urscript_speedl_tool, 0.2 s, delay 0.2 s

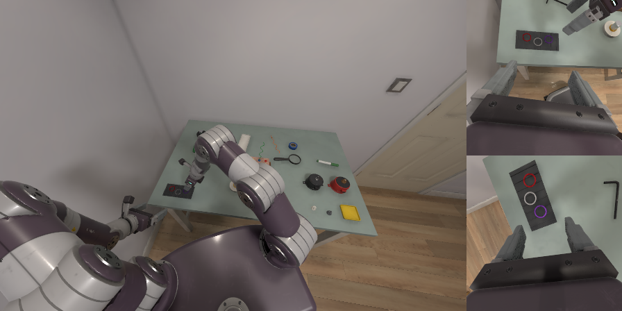R -233 754 422, -43 90 12, 32 3 95, 72. L -346 678 245, 18 73 66, 96 1 -27, 94. Base. Camera 865, 0 78 63, 100 0 0

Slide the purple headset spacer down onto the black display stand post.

speedl(in_tool([0.014, -0.019, 0.112, 0.02, -0.02, -0.10]), a=5) # right
rq_move(60) # right
speedl(in_tool([0.000, 0.000, 0.000, 0.00, 0.00, 0.00]), a=5) # left
rq_move(0) # left
set_base([0.000, 0.000, 0.00])
